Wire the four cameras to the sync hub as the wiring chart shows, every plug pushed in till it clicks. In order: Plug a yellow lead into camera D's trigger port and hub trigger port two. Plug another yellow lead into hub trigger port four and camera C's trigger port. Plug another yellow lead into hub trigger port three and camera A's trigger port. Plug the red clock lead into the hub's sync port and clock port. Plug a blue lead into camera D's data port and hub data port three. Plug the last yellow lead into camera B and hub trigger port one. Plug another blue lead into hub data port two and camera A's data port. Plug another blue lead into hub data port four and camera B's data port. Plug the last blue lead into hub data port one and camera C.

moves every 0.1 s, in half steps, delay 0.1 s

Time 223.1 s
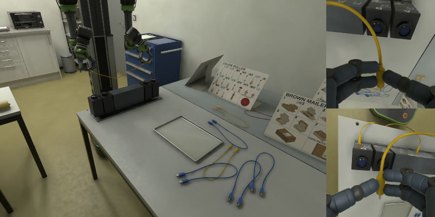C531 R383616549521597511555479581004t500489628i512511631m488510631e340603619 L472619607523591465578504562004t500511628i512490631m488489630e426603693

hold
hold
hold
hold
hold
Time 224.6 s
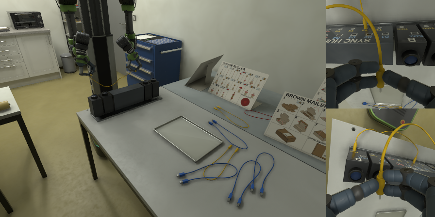C531 R379627555523596517546475585004t500489628i512511631m488510631e334603627 L445637602509594467587508548004t500511628i512490631m488489630e429603696

R488556528506496494500 L381584476507510519500
R488558528506500494500 L383586477509504520500
R489560529508504495500 L383588477511500521500
R488562530508508495500 L387592477513494520500
R487562532508510495500 L395594475516490517500
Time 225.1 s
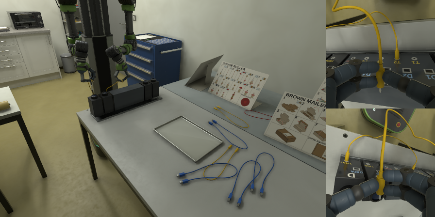C531 R377640561526594522544468584004t500489628i512511631m488510631e329603636 L419657597495596474587517546004t500511628i512490631m488489630e429603688

R487564532509512496500 L415596471518484513500
R490562531509514496500 L439596465516484508500
R490554527508514498500 L471590463513488506500
R492546524507512500500 L497578467508494503500
R496532518504510500500 L514562473
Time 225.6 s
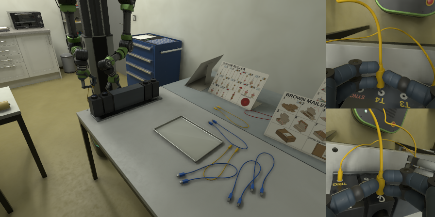C531 R374653567531592525551461577004t500489628i512511631m488510631e326602642 L405678590491598484581517556004t500511628i512490631m488489630e423602670

R498522515 L520544479499498502500
R498510511500504500500 L515526488
R499504506
hold
hold
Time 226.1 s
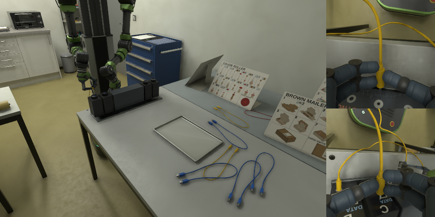C531 R374657569532591526554460574004t500489628i512511631m488510631e325601644 L407686586490598485581517557004t500511628i512490631m488489630e422601663

L501498503
L502498501
L505498496500502500500
L509496489
L511496486500504500500
L511496486
L510498487
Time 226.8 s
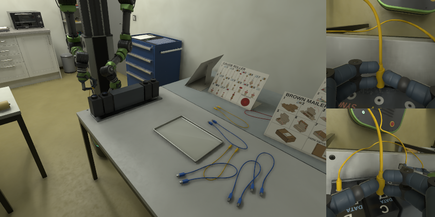C531 R374657569532591526554460574004t500489628i512511631m488510631e325601644 L409685584490598485581517556004t500511628i512490631m488489630e422600662

L509498489
L509498489
L508498491
L507498493
L506498494
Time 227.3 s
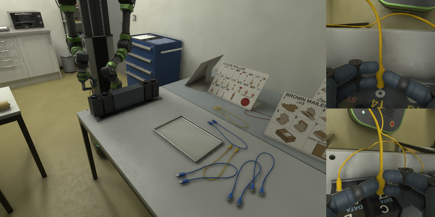C531 R374657569532591526554460574004t500489628i512511631m488510631e325601644 L411685581490598485582517555004t500511628i512490631m488489630e422600660

L506498494
L505498496
hold
hold
L503500499
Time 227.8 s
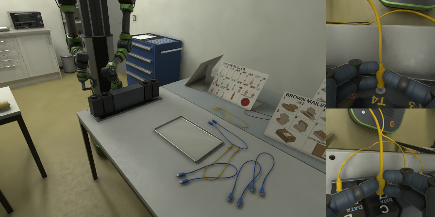C531 R374657569532591526554460574004t500489628i512511631m488510631e325601644 L412685580490598485582517555004t500511628i512489631m488489630e422599658

hold
hold
hold
L504498498t500493496i500507496m500507497
L506498494t500490494i500509495m500509495
L508498491i500510495
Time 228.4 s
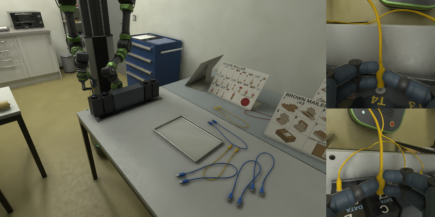C531 R374657569532591526554460574004t500489628i512511631m488510631e325601644 L412685580490598485582517555004t500511628i512489631m488490630e422599658

L510500492m500509495
L511498490
L510498487i500510494m500510495
hold
hold
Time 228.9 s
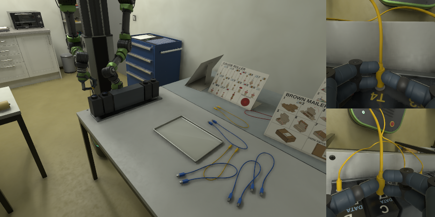C531 R374657569532591525554460574004t500489628i512511631m488510631e325601644 L413685579490598485582517555003t500509627i512490631m488490631e422599657

Rt500502499i500495497m500497498
hold
hold
L501498498t500493496i500508495m500508495
L499498502t500499499i500502497m500502498
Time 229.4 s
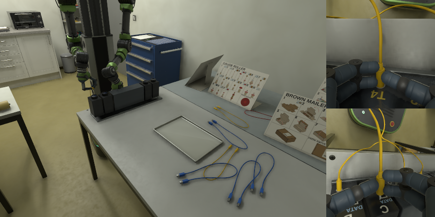C531 R374657569532591525554460574004t500489628i512511630m488510631e325601644 L413685578490598485582517555002t500509627i512490631m488490631e422599656

L498498503500502500500t500506502i500496499m500495500
L498496503t500509503i500493500m500493500
L498482503t500509502i500493500m500493500
L495464508m500496500
L485444521t500502500i500498500
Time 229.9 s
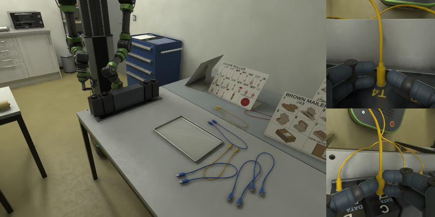C531 R374657569532591526554460574004t500489628i512511630m488510631e325601644 L413683578490598485582517554018t500518629i512483631m488483631e422599657

R501500503 L476434539t500499500
R503510502498504503500 L481428566497502501500t500499500
R507526500493510507500 L492430585493504500500
R518550497486518515500 L510440593487506502500
R530570497480526521500 L525452589485508502500
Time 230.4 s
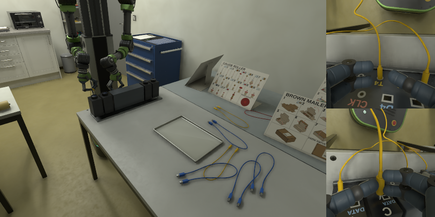C531 R374660569530593523558463573004t500489628i512511630m488510631e324601644 L410669590490598482583518553019t500519629i512482631m488483631e424602670

R538584495481528523500 L531464576485508502500
R539588491482526522500 L529472560487508502500
R535582486488518516500t500504498i500495497 L519482538
R528572482t500505498i500494497m500496498 L510492518496502500500
R520556482 L501498506
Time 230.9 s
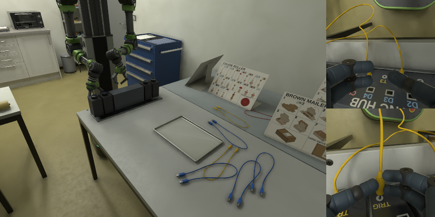C531 R382679567518598507574482565004t500489628i512511630m488510631e325602636 L415662603487596474585524546019t500519629i512482631m488483631e431603692

R515540483
R508522491t500504498
hold
R502500501
hold
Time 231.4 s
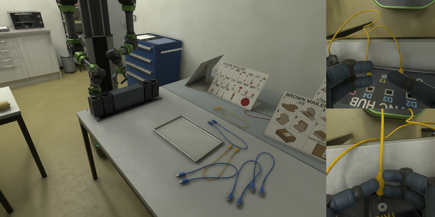C531 R384686564518598506575482564004t500489628i512511631m488510631e330603631 L415662603488596473585524546019t500519629i512482631m488483631e431603693

hold
hold
hold
hold
L501500503
hold
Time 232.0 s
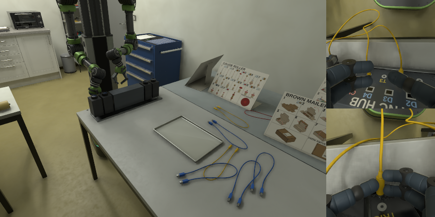C531 R385686564518598506574482564004t500489628i512511631m488510631e330603631 L415662603488596473585524546019t500519629i512482631m488483631e431603693

hold
R501498498498496499500
R503498495497492498500
R504496493495490497500
R504496493495490497500
R507496493497492498500
R508498491
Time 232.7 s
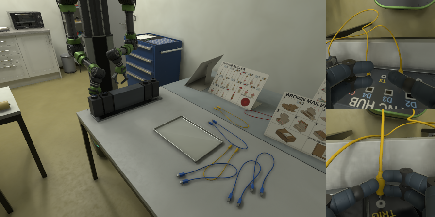C531 R385685562519598505571483569004t500489628i512511631m488510631e330603631 L415662603488596473585524546019t500519629i512482631m488483631e431603693

R508498491
R507498493
R506498494
R505500496
hold
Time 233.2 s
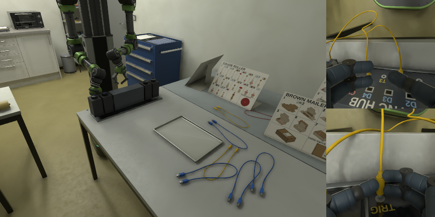C531 R387685560519598505569483570004t500489628i512511631m488510631e331603630 L415662603488596473585524546019t500519629i512482631m488483631e431603693

hold
R501498498
hold
hold
R505498496t500507496i500491494m500494497
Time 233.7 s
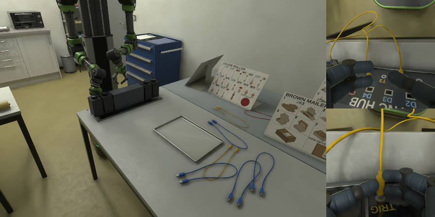C531 R387685560519598505569483570004t500489628i512511631m488510631e331603629 L415662603488596473585524546019t500519629i512482631m488483631e431603693

R507498493t500509494i500490493m500492496
R509498489
R509498489i500489493
R509498489t500508496
R512498489
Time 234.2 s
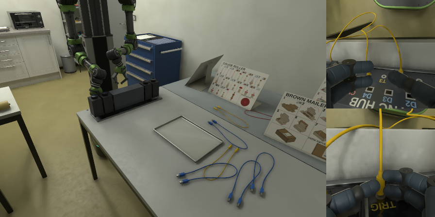C531 R388685559519598505569483570002t500491626i512511631m488510631e332603628 L415662603488596473585524546019t500519629i512482631m488483631e431603693

hold
R509498489
R508498491
hold
hold
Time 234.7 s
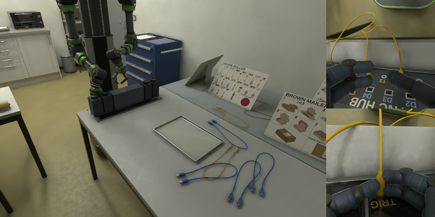C531 R389685558519598505569483570002t500491627i512511631m488510631e333603628 L415662604488596473585524546019t500519629i512482631m488483631e431603693

R504498498t500506498i500491495m500493497 L499480502496492502500t500501500i500499500m500499500
R502498501t500502499i500497498m500498499 L501458503491480506500
Rt500499500i500501500m500501500 L516430505481466512500
R499496502t500498500i500502500m500502500 L540416508472452515500t500501500m500499500
R495484504t500497500i500503500m500503500 L580418512470436519500
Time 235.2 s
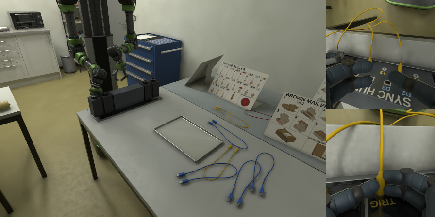C531 R389685558519598505569483570005t500490627i512512631m488511631e333603628 L417654604488593465577531555021t500519629i512481631m488482631e432603696

R491466511t500496500i500504500m500504500 L614432514471420520500
R481448523t500495501i500505500m500506500 L634452515477410521500
R471432536t500495502 L640468516482406522500
R459412540500502500500t500495502i500503500m500504500 L639478515484404523500
R451394533498506499500 L634482515484404523500
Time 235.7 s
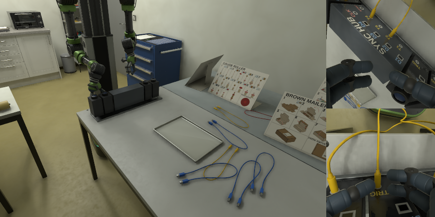C531 R385675562519598504569483570016t500484628i512517631m488517631e329603632 L443641606503583444526553581022t500520629i512481631m488481631e427601707

R450378521496514500500t500497501 L631484513482404522500
R453368508491522499500 L629484512481404523500
R456368499491526499500 L627484511480404525500
R459374494489526498500 L627484511479404527500
R465388492491522499500 L627484511480406528500
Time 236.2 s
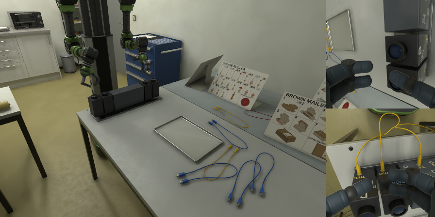C531 R375648565521598497578486561021t500480629i512518631m488518631e321601642 L473638608529578445457562565022t500520629i512481631m488481631e419602700

R469402493491520499500 L627482511479406530500
R475418494493518500500 L630482510481408531500
R479434496494514501500 L635480511482408533500
R487458499 L645478510486408534500
R493480500499504502500 L652478512488408535500
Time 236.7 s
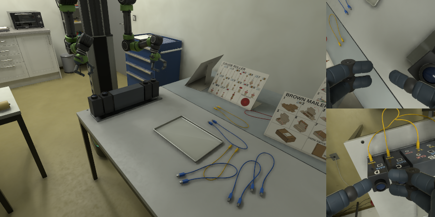C531 R369629563520597488585489551021t500480629i512518631m488518631e321601642 L502634611545580461415551508022t500520629i512481631m488481631e427603686

L655478511495412535500
L651478511500420535500
L637478510504430531500
L620480511508440526500
L598482509507450519500
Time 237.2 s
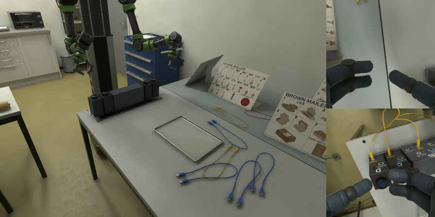C531 R369628563519597488586489550021t500480629i512518631m488518631e322601642 L535630613539591486416528453022t500520629i512481631m488481631e453599670

L576484507505458510500
L545490504502472504500
L518494502
hold
hold
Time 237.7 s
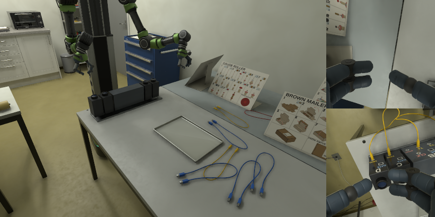C531 R369628563519597488586489550021t500480629i512518631m488518631e322601642 L548628614534594498428524435022t500520629i512481631m488481631e467593665

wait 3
R498500499
R497500498
hold
L497498501
hold
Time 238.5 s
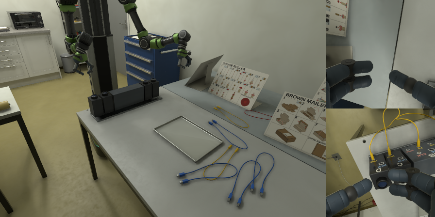C531 R369628563519597488586489550021t500480629i512518631m488518631e322601642 L548628614534594498428525435022t500520629i512481631m488481631e467593665

hold
B502500500
B508502501
B517504502
B526507503
B535509504
B542511505
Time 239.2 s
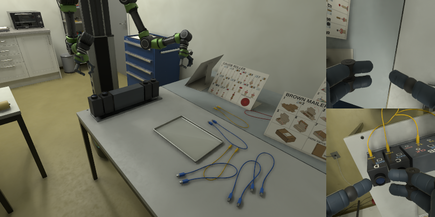C531 R373627559520597487586489550021t500480629i512518631m488518631e327601637 L552627611535594498429525434022t500520629i512481631m488481631e472593661

B548512505
B553513506
B556514506
B558514507
B558515507
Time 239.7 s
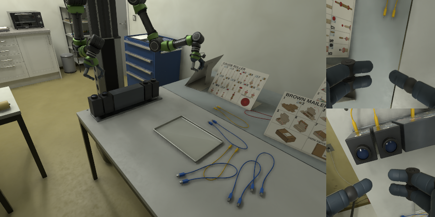C531 R396628540520597488585489552021t500480629i512518631m488518631e347601617 L574628596534594499430525433022t500520629i512481631m488481631e492593644

B558515507
B555514506
R498498503 B551512506
B546511505
B540510504
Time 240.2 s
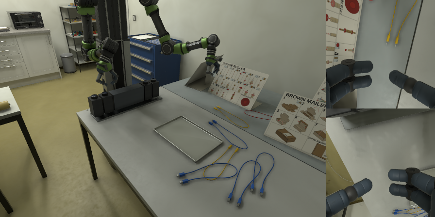C531 R421628519520597489584490554021t500480629i512518631m488518631e370601596 L598628579534594500431525431022t500520629i512481631m488481631e514593626

B533508503
B524506503
B515504502
hold
hold
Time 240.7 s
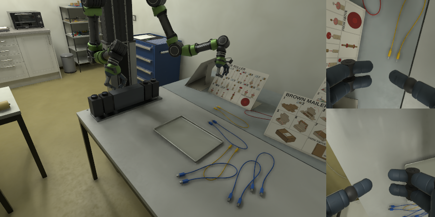C531 R435628508520597489583490555021t500480629i512518631m488518631e383601585 L611629570534594500432525431022t500520629i512481631m488481631e526593616

hold
hold
hold
hold
hold
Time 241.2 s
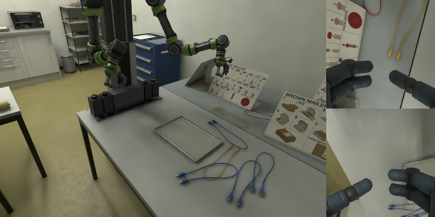C531 R434628509520597489583489555021t500480629i512518631m488518631e383601584 L610628571534594500432525431022t500520629i512481631m488481631e527593616

hold
hold
hold
R497506500e502508497 L497504500e501506498
R498518499e502520497 L498518499e501518498
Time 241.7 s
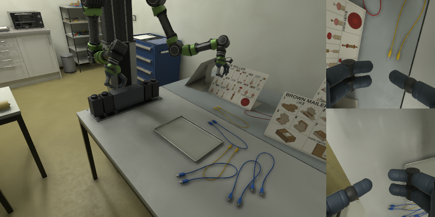C531 R435628509520597489583489555021t500480629i512518631m488518631e383601584 L611628571534594500432525431022t500520629i512481631m488481631e527593616

R500534500e501534498 L498532499e501532498
R499546502e500544500 L500546500e500544500
R499558502e499550502 L499556502e500550500
R497562500e499552502 L499562502e499552502
R497558500e499552502 L496556502e500552500
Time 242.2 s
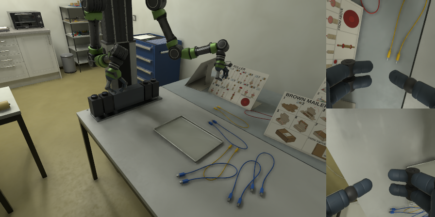C531 R435636508520597489583489555021t500480629i512518631m488518631e383608584 L611636570534594500432525431022t500520629i512481631m488481631e527600616

R497552500e500552500 L497552500e500552500
R497550500e501552498 L497548500e500552500
R497550500e501552498 L497548500e501552498
R497550500e501552498 L499548502e501550498
R499550502e501552498 L499548502e501550498
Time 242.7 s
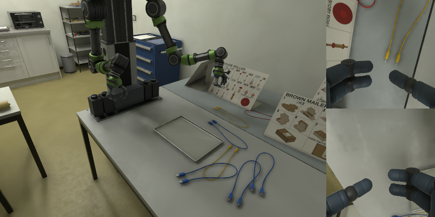C531 R435648508520597489583489555021t500480629i512518631m488518631e383620585 L611648571534594500432525431022t500520629i512481631m488481631e526612616

R499548502e501552498 L499546502e501550498
R499548502e501552498 L497548500e501550498
R497550500e501552498 L497550500e501550498
R497552500e501552498 L497550500e501550498
R497550500e501552498 L497548500e501550498
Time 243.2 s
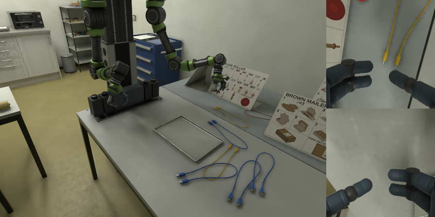C531 R435659508520597489583489555021t500480629i512518631m488518631e383631585 L611660571534594500432525431022t500520629i512481631m488481631e526623616

R499540502e503552495 L499538502e504550498
R499526502e505544493 L499526502e504540498
hold
R497504500
hold
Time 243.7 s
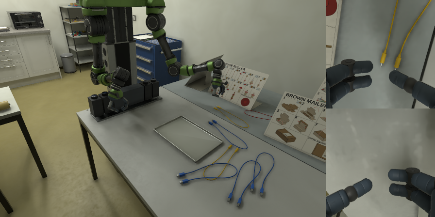C531 R435667508520597489583489555021t500480629i512518631m488518631e383641584 L611668571534594500432525431022t500520629i512481631m488481631e527633616

L497500500
hold
hold
L502508504504504508500
L508520506507508517500
L524546505513514526500
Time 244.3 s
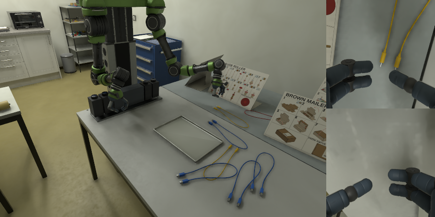C531 R435667508520597489583489555021t500480629i512518631m488518631e383641584 L611669571532595501431524432022t500520629i512481631m488481631e527632616

R500500500 L534566500517516532500
L534566497518516533500
L524552497517512532500
L510538500511506523500
L499532502507504515500
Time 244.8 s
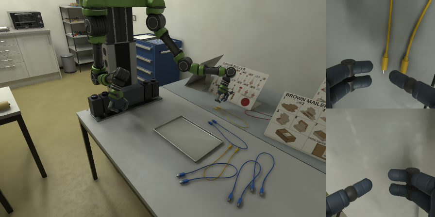C531 R435667508520597489583489555021t500480629i512518631m488518631e384641584 L617681571509599511420514442022t500520629i512481631m488481631e544620609

L496522502
hold
L497502500
hold
hold
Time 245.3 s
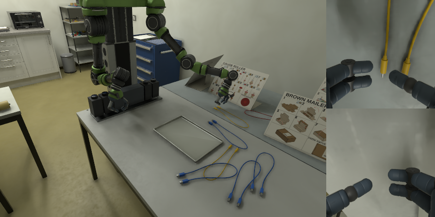C531 R435667508520597489583489555021t500480629i512518631m488518631e383641584 L617685571505599513418511443022t500520629i512481631m488481631e550614607

L495510504
L493522507
L491538506500502500500
L493544503
L496540499498502499500
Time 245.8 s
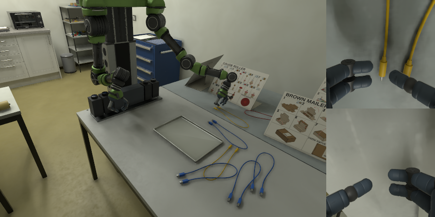C531 R435667508520597489583489555021t500480629i512518631m488518631e383641584 L616690572505599512418511444022t500520629i512481631m488481631e549615607

L497530498
L498516499
hold
hold
hold
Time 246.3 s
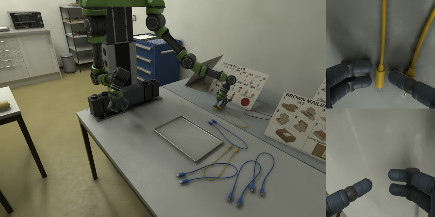C531 R435667508520597489583489555021t500480629i512518631m488518631e383641584 L616695571505599512418511444021t500519628i512481631m488481631e551613607

Lt500498502i500504500m500504500
L499504502t500497502i500505500m500505500
Lt500497501i500505500m500505500
Lt500496501i500505500m500505500
L499504502t500496501i500505500m500505500
Li500505500m500505500
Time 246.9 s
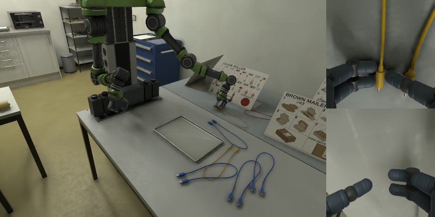C531 R435667508520597489583489555021t500480629i512518631m488518631e384641584 L616695571505599511418511444009t500513628i512487631m488487631e551612607

Lt500502502i500505500m500501500
Lt500501500i500501499m500501499
Lt500497499i500503498m500504498
L496504502t500495498i500504497m500506497
Lt500494498
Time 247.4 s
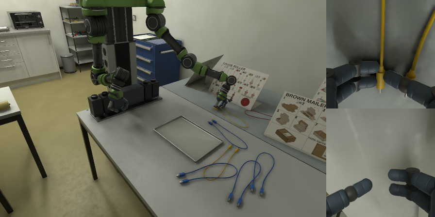C531 R435667508520597489583489555021t500480629i512518631m488518631e384641584 L616695571506599512418511444005t500512628i512490631m488489631e551612606

hold
hold
L496504502
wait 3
R499494502e500494500 L498500503e504488498
R499484502e500484500 L498490503e504478498
R499470502e500470500 L498474503e504466498
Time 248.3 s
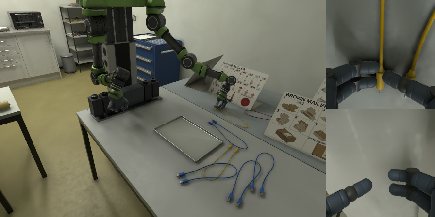C531 R435667508520597489583489555021t500480629i512518631m488518631e383641584 L616695571506599512418511444004t500511628i512490630m488489631e551612606

R497458500e501458498 L497456500e501456498
R497446500e502452497 L497442500e498452499
R497436500e506450495 L497432500e497454500
R497438500e503452495 L496436502e497452500
R497444500e502450497 L497444500e500448500
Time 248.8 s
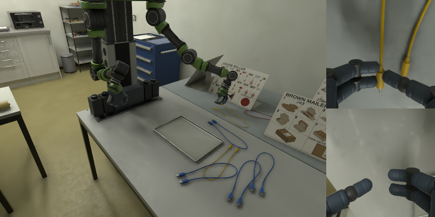C531 R435656508520597489583489555021t500480629i512518631m488518631e384632584 L616684571506599512418511444004t500511628i512490630m488489631e551604607

R497450500e501450498 L497448500e501446498
R497450500e501450498 L497448500e501446498
R499452502e501450498 L497448500e501446498
R499450502e501450498 L496448502e501446498
R497448500e501450498 L497446500e501446498
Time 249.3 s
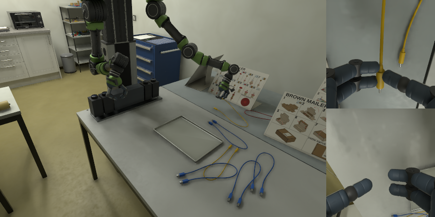C531 R435645508520597489583489555021t500480629i512518631m488518631e384621584 L616673571506599512418511444004t500511628i512490630m488489631e551593607

R497450500e501450498 L497448500e503446500
R497450500e501450498 L497448500e503446500
R497450500e501450498 L497448500e503446500
R497450500e501450498 L497448500e503446500
R497450500e501450498 L497446500e501446498
